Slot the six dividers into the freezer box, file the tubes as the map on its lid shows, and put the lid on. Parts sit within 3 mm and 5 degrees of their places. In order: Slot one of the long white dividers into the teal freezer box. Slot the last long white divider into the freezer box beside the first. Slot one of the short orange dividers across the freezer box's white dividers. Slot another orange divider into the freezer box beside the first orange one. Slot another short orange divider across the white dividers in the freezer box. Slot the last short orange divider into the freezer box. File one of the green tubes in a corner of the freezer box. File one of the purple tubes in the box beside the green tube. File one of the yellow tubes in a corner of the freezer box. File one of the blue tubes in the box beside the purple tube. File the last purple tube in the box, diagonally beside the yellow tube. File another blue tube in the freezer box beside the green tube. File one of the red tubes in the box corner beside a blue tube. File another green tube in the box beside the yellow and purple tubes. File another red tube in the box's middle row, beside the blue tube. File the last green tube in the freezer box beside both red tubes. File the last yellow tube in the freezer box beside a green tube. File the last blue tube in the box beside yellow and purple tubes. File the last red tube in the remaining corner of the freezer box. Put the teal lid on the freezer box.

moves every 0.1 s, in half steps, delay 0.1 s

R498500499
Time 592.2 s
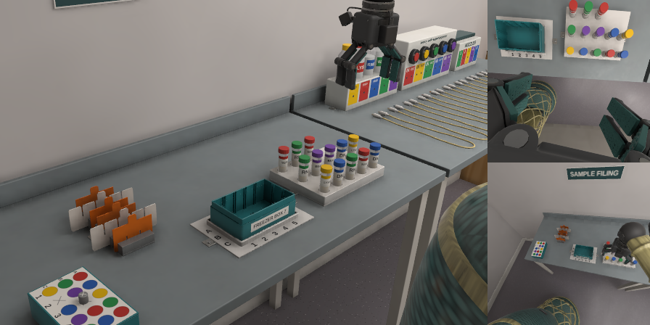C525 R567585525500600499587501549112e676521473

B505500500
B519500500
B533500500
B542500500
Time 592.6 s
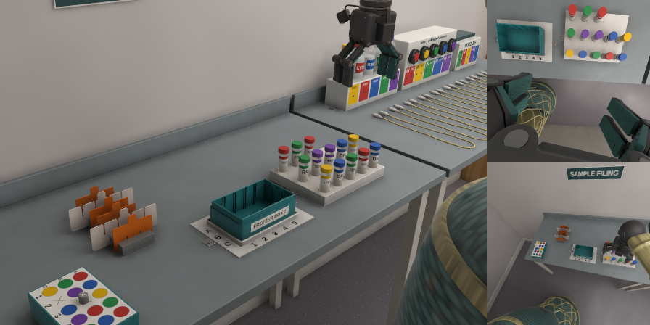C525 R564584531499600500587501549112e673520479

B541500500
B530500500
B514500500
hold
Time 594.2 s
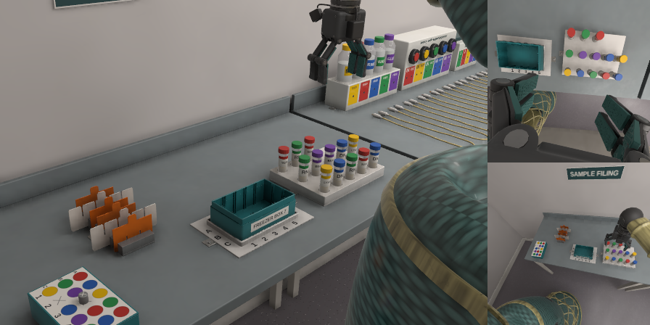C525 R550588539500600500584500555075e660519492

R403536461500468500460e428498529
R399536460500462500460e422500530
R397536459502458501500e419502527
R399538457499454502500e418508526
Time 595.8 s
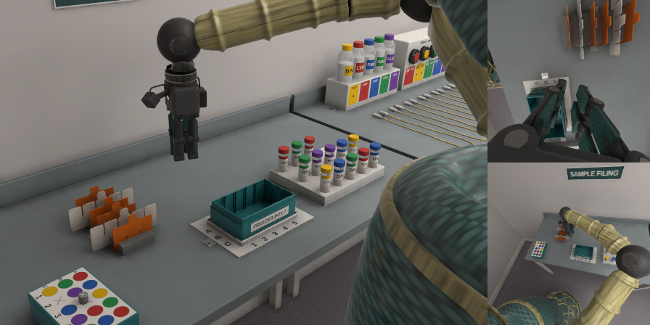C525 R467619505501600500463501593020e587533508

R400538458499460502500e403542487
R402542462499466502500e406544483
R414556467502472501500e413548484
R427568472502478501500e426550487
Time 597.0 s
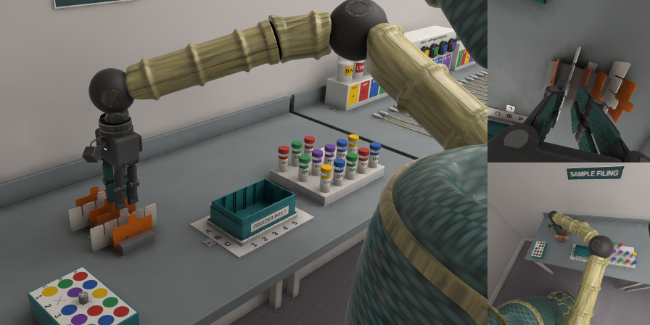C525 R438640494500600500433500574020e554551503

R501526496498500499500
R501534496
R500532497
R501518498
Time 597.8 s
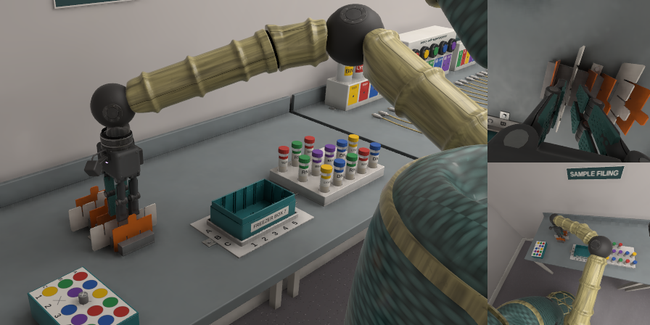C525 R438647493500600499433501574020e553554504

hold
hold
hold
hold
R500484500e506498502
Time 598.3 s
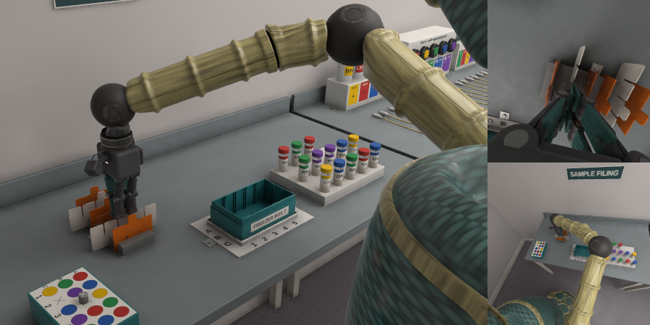C525 R438647493500600499433501574001e553554504

R500466500e509492502
R501442498
R504422498
R519412502e532456495
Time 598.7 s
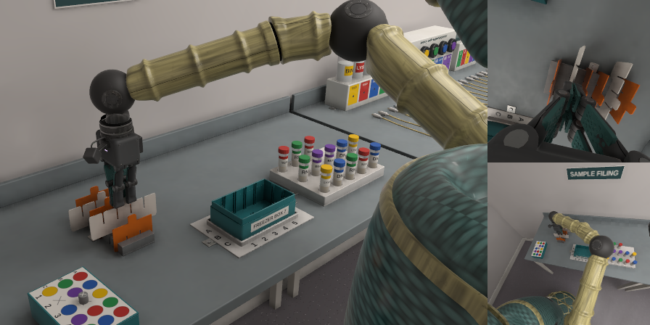C525 R438638493500600499433501574001e554552504

R539416508e549460506
R572444516e575464519
R593474521e593470528
R604492524e600478532
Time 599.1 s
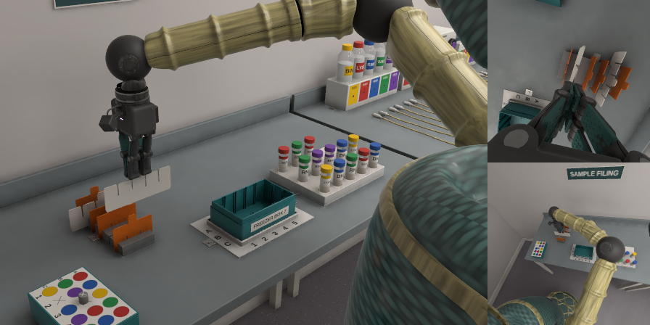C525 R452623496499600500433500574001e570541506

R606498524498500499500e601484530
R606500524e601488527
R605500523e599492523
R605502523e602496520
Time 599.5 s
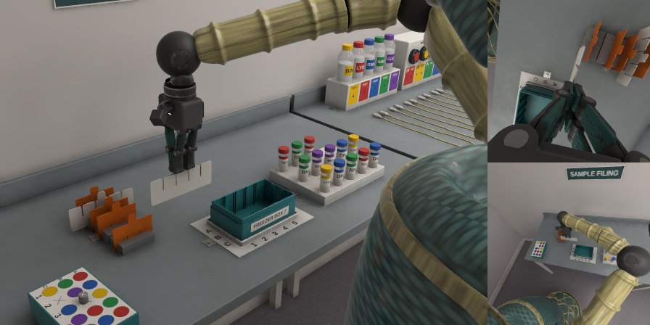C525 R474623501499600499433500574001e592538512

R606502524e603498516
R605502525e604500511
R605502525e603504508
R601512522e599510508
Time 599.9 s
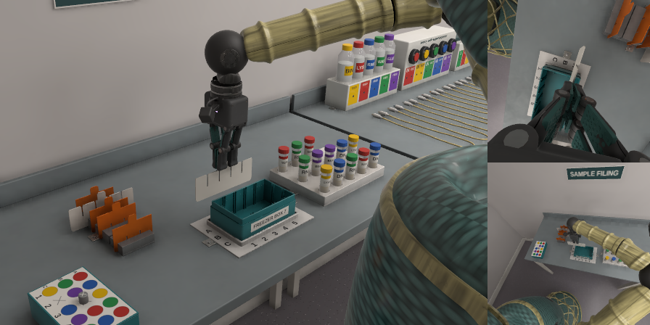C525 R497623506499600499433500574001e615538515

R590522518e587514506
R558530513
R527530508
R507522501
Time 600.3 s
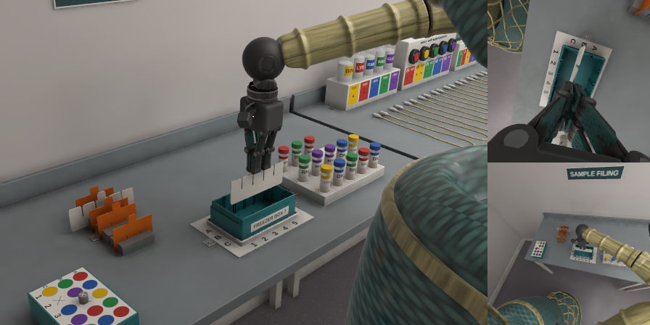C525 R510628509499600499433500574001e627541516

hold
hold
hold
hold
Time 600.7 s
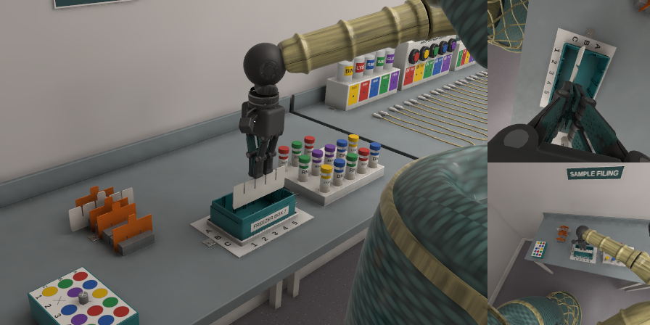C525 R511630509500600499433501574001e628541516

hold
hold
R497498500
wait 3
R502508501
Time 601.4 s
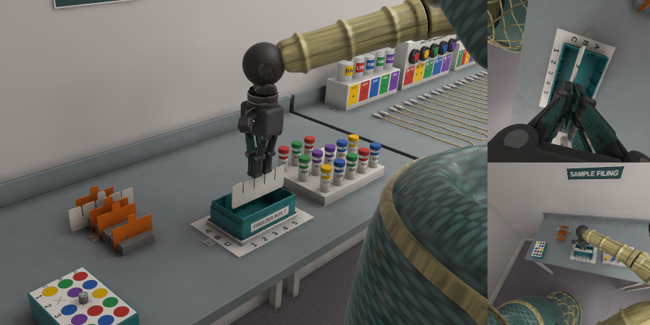C525 R511630509500600499433501574001e627541516

R502514501
R502518501
R500520500
R498528499e497516510
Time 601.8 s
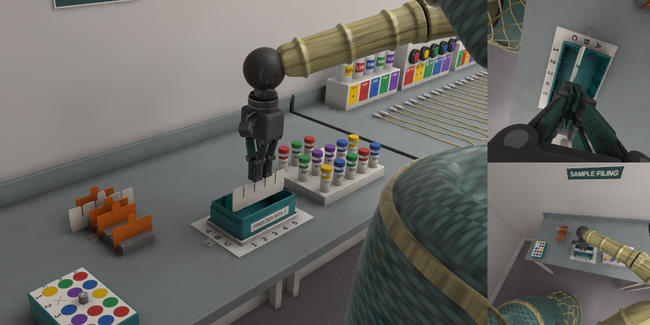C525 R511633510500600499433501574001e627542517

R500538500
R500548500
R500548500
R498538499
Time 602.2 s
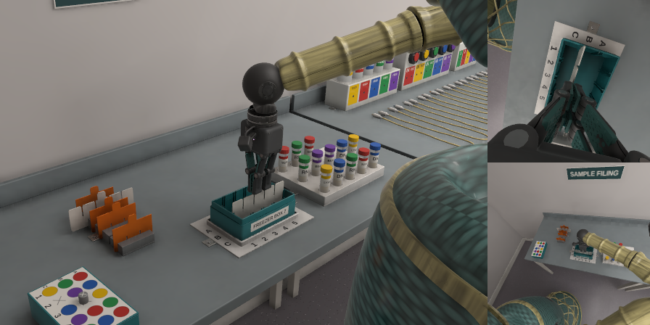C525 R511643510500600499433501574001e625546519

R498524499
R501512498
hold
hold
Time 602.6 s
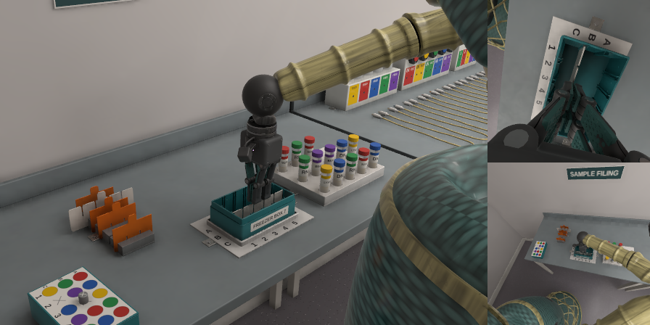C525 R511646510500600499433501574001e624547520

hold
R500500500499500502514
Re503508503
hold
hold
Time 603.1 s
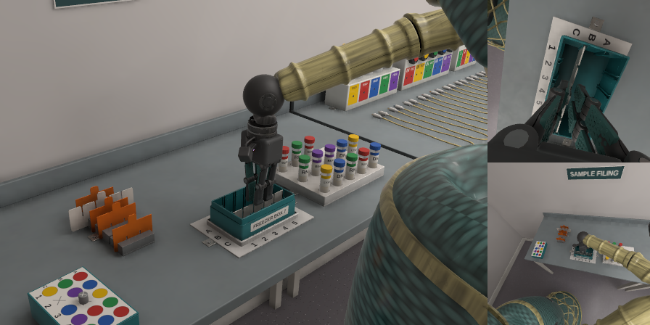C525 R511646510499600499433500574020e625548520

R498490499
R498476499
R484460500e492486494
R459450500e467484494
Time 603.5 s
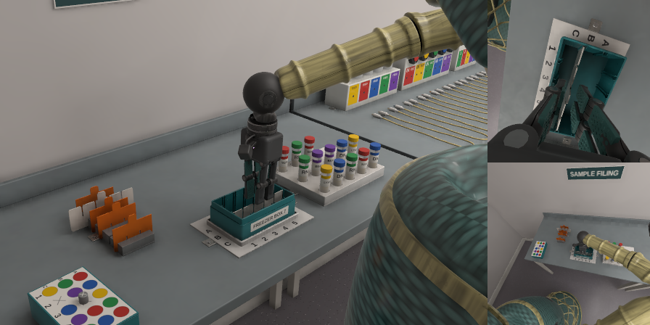C525 R511644510499600499433501574020e625547519

R428456501e437484493
R406478499e410492494
R393494499e396502496
R392498501e394508495
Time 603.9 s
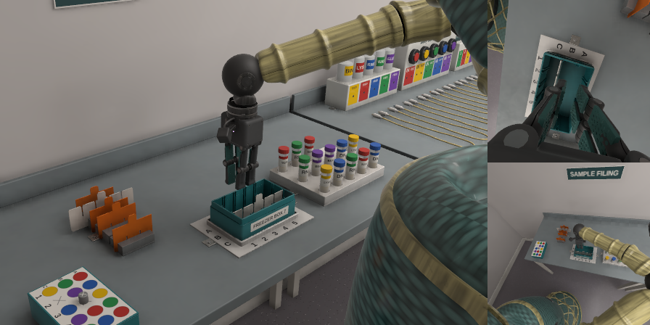C525 R494636510500600498433501574020e607544518

R392500501e397512492
R392500501e398514487
R392500501e398516483
R392500501e398520480
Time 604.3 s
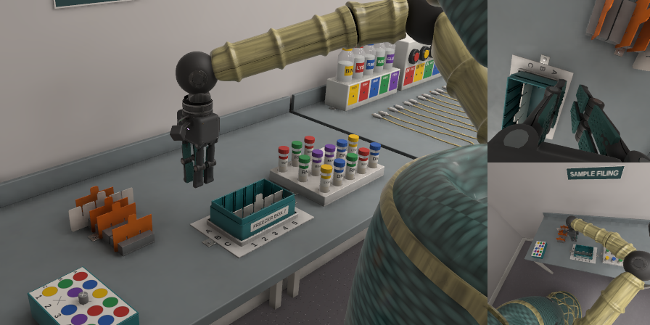C525 R471636510500600498433501574020e585547515

R392500501e399522476
R392500501502500501500e400524471
R393500502e400528468
R393502502e401532464
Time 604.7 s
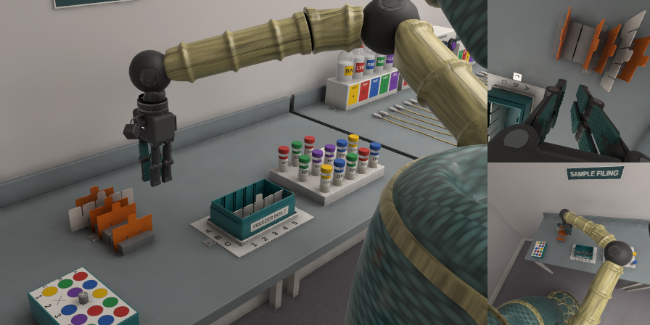C525 R448635510500600498433502574020e563553509

R395506500e402536460
R398512500e404542457
R419518502e422538463
R450526501e453530478
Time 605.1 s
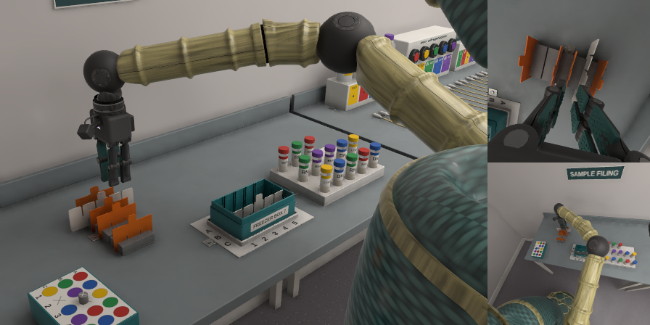C525 R426637510500600498433502574020e543561500

R480522502
R496512502
hold
hold
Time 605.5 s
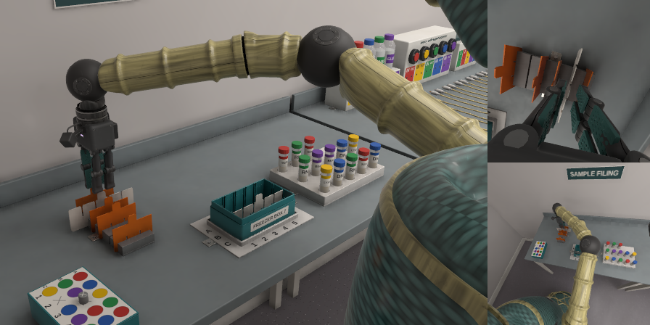C525 R422641510500600499433501574020e540564499

hold
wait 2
R502498501
hold
hold
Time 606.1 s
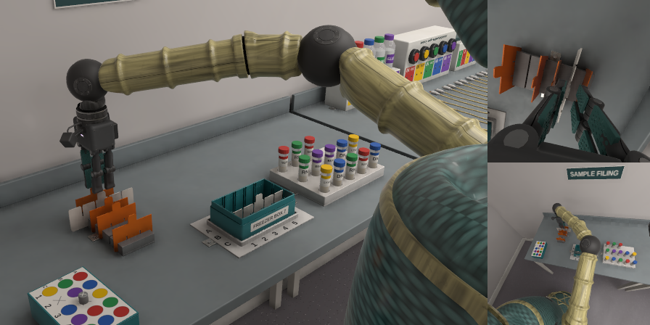C525 R422641511500600499433501574020e541563499

hold
R501514498
R501526498
R500532500
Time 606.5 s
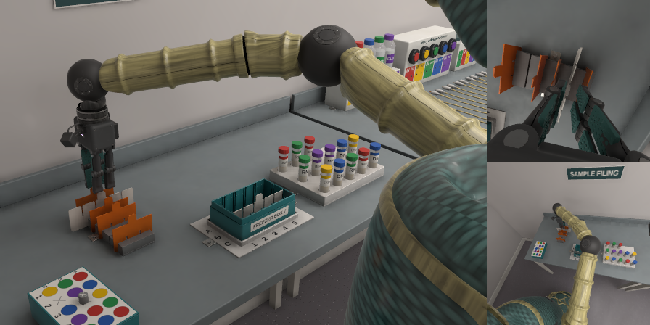C525 R422643511500600499433501574020e540564500

R500528500
R501518498
hold
hold
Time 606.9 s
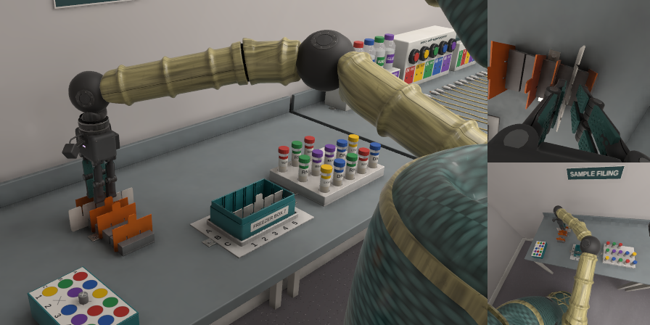C525 R422648511500600499433501574020e540566500

R500500500500500500480
hold
hold
hold
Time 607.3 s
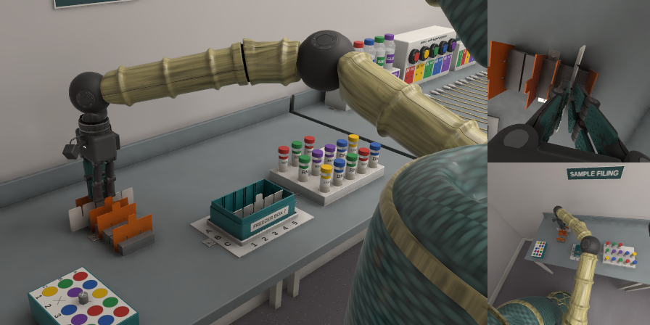C525 R422648511500600499433501574001e540566500

hold
hold
R500484500
R500466500e506490499
R501440498e505478497
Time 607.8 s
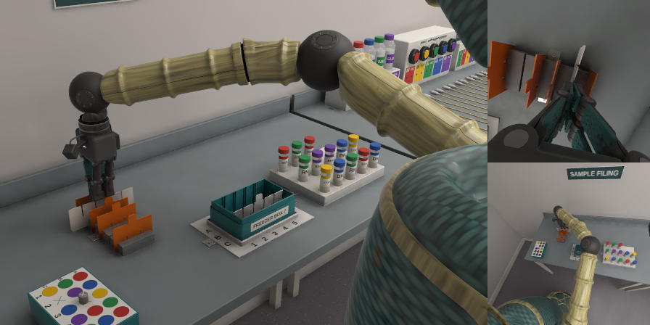C525 R422647511500600499433501574001e540565500

R504424498e506466492
R516410500e519454495
R533412501e536448503
R563436504e564450523
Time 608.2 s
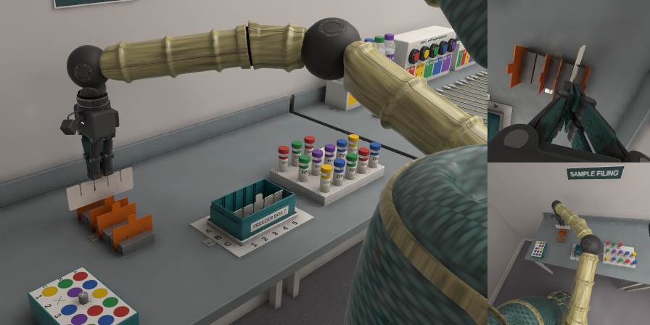C525 R423631511500600499433500574001e543559499

R592468507e590456538
R605490507e601466543
R607498507e603472541
R609502505e602476536
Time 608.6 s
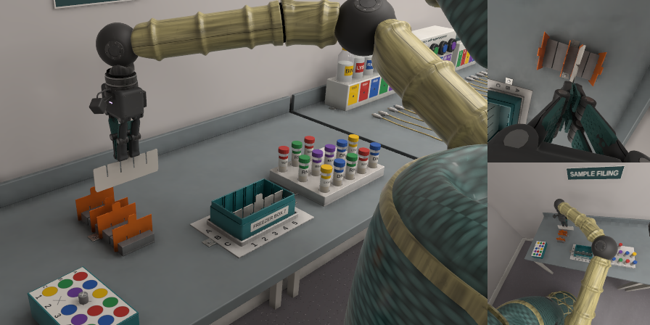C525 R443622512499600499433500574001e566547508

R607500507e601478530
R609502508e601484527
R609500508e601486524
R607502507e602488520
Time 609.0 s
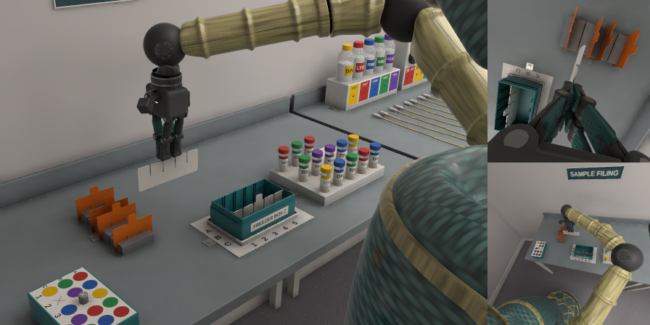C525 R463622513499600499433500574001e583543512

R606502505e600490516
R607502507e602494513
R607504507e603498508
R602514507e596506508
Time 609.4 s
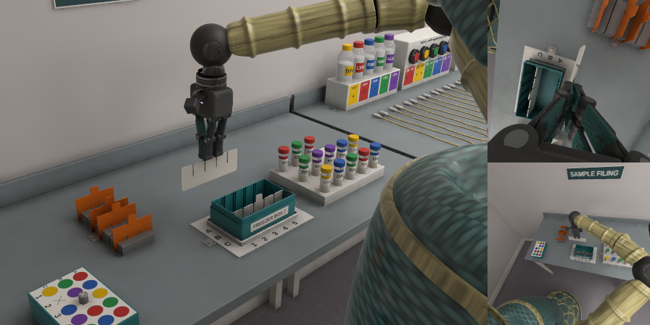C525 R486622515499600499433500574001e606541516

R589528504e582512507
R557536502e549516506
R524534502
R504520501
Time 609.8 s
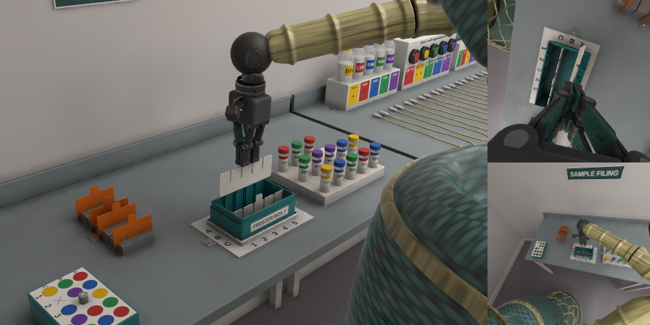C525 R505628516499600499433500574001e623544518

R500508500
hold
hold
R500506500
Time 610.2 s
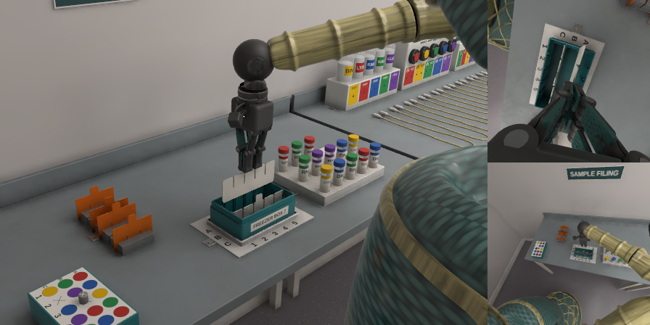C525 R506630516500600499433501574001e623544518

R500514500
R500518500
R500520500
R500528500
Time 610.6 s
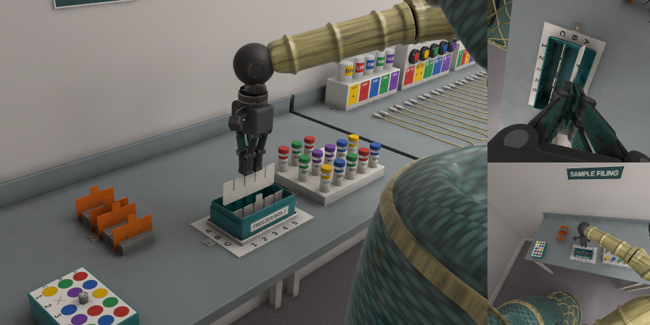C525 R506633516500600499433501574001e623545518

R498538499e494518511
R498546499e493524512
R500548500e492522509
R501538498e492516507
